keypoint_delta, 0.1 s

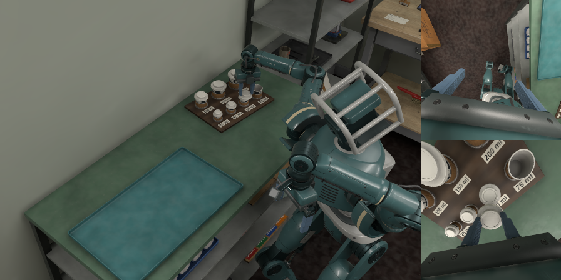R 197 1310 1767, 0 100 0, 97 0 23, 42. L 242 994 806, 0 100 0, -44 0 90, 110. Base. Camera 1422, 2 67 74, 100 -2 0

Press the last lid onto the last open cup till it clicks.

R527500546505500502497500500 L500500500 B500500500
